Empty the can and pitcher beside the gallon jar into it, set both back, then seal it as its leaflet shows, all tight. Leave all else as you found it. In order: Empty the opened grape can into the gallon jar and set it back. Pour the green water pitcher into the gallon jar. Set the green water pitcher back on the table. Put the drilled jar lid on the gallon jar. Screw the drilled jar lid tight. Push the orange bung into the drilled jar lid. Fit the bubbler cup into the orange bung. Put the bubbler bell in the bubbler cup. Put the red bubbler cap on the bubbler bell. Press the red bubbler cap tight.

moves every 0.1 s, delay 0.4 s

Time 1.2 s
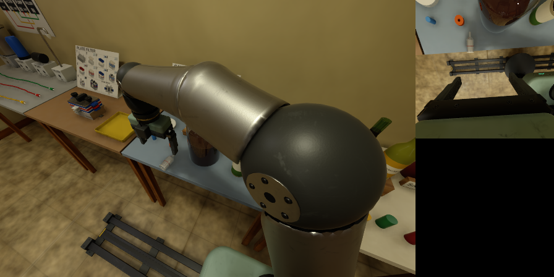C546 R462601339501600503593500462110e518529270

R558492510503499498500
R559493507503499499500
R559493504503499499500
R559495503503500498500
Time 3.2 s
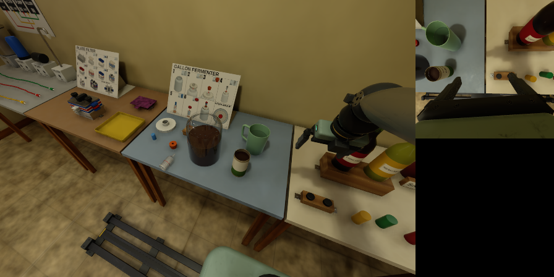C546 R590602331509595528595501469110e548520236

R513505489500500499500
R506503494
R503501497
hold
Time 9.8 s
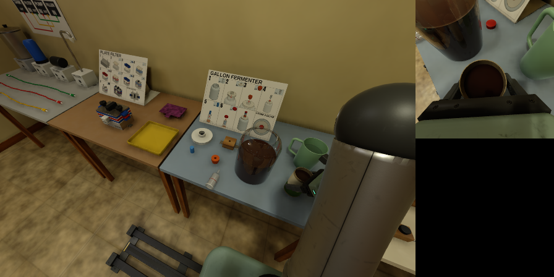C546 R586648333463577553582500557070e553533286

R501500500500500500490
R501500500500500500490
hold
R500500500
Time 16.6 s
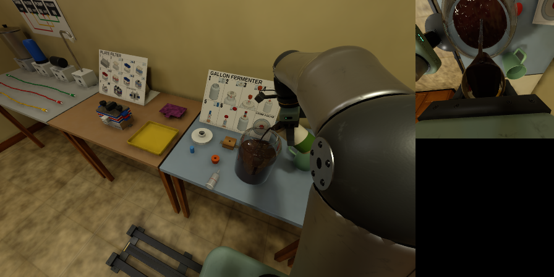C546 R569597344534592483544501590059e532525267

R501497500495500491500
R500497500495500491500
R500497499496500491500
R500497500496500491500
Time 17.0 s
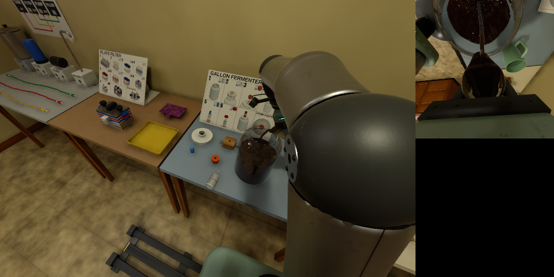C546 R570597344547585477544501590059e528526270

R499496500495500491500
R499496501495500491500
R499496500496500490500e485507507
R499496500496500490500
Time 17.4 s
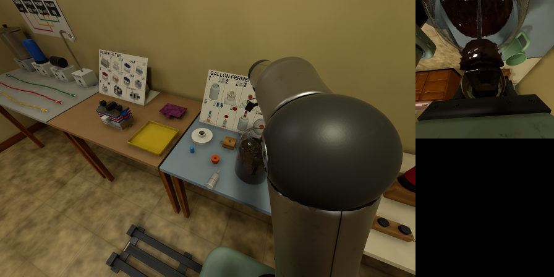C546 R570596343558576471544501590059e523529273

R498495500495500490500
R499494501494500489500
R498494501494500488500
R497494502494500487500
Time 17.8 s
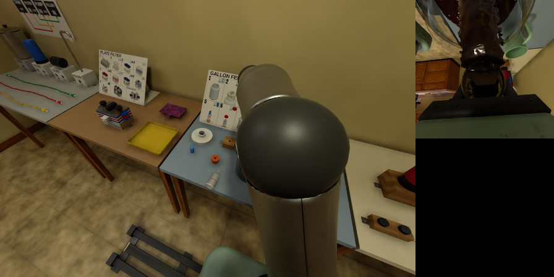C546 R570594344568565466544501590059e518531277

R496493502493500486500
R496492502493500485500
R496493502493500485500
R496494502493500487500
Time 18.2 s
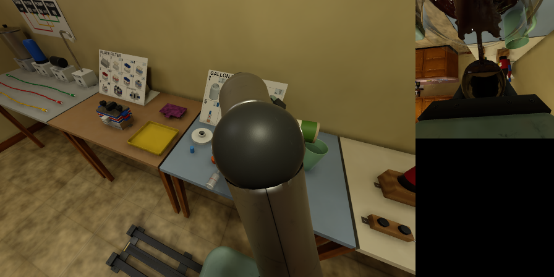C546 R569592344578549461544501590059e512535281

R496494502494500488500
R497495501496500491500
R498498501498500495500
R499499500499500498500
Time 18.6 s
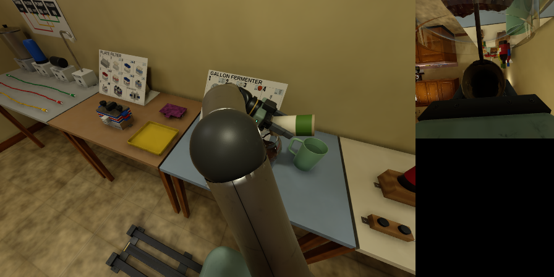C546 R567589345586526457544501590059e505541286

hold
hold
hold
hold
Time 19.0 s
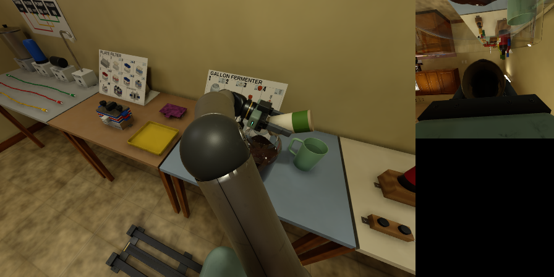C546 R566587346589514456544500590059e501545288

hold
hold
hold
hold
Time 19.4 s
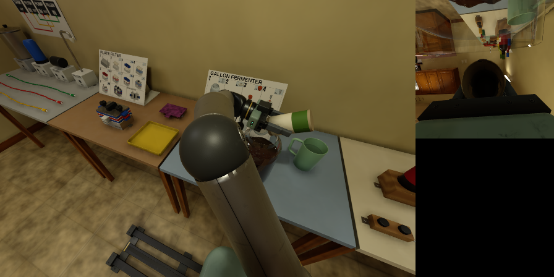C546 R566587346589514456544501590059e501545288

hold
hold
hold
hold
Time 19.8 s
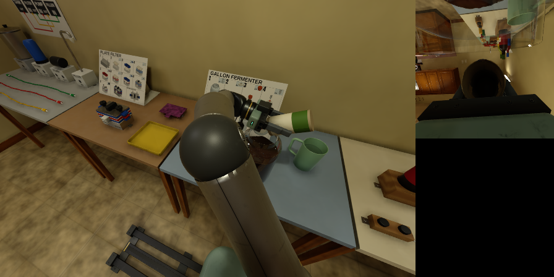C546 R566587346589514456544501590059e501545288

R501501500501500502500
R502503499502500505500e502497497
R504505498504500509500
R505507498507500513500
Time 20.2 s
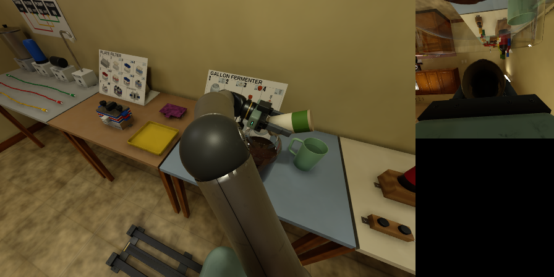C546 R566587346589514456544501590059e501545288

R506509498509500519500
R506511498511500522500
R506511497512500523500
R505511497511500522500
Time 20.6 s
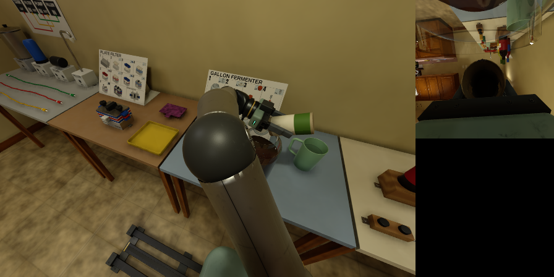C546 R567589345587525457544501590059e502544287

R509511494511501519500
R514513490511503517500
R518517486514505517500
R520522485516507519500
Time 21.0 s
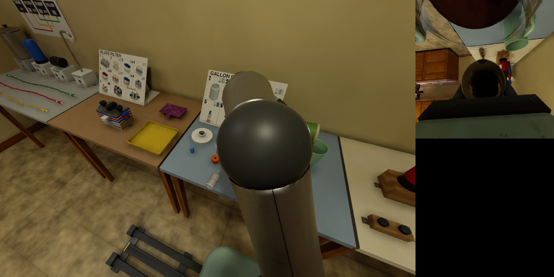C546 R569593344573558464544501590059e513535280

R519525485517508520500
R516527488517508520500
R512527490517508520500
R509528492518507520500
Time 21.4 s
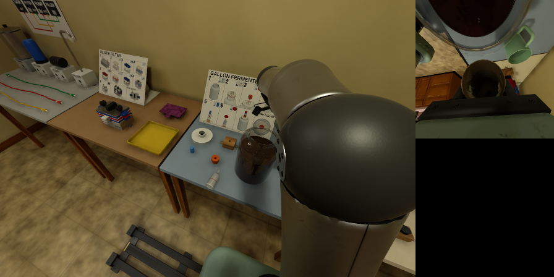C546 R576601339552581474550496587059e526527271

R507528494518507520500
R507529495517508520500
R506530497517508520500
R505530497517508521500
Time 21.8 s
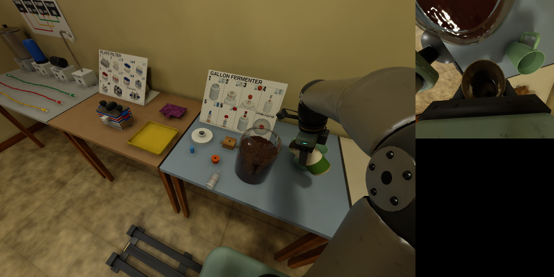C546 R583613334522597493562491578059e539523260

R503532499517508520500e505506525
R502533502517507519500e508509536
R501532503515506516500
R502529503512505512500
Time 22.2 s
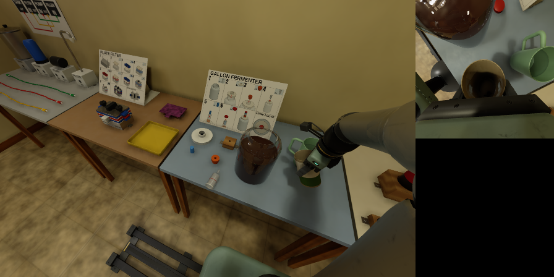C546 R585626332491598519574493567059e545522257

R500523501507503507500
R500518500
R500513500
R499509500
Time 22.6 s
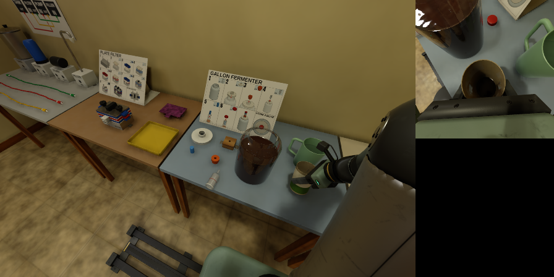C546 R586641332470585543581499558059e549526271

R499505500
hold
hold
R499502500
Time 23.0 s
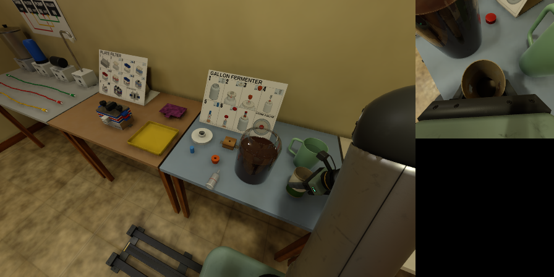C546 R587648333468582547582500557059e553530280

R499501500
hold
R500500500499500500540
R500500500499500500540
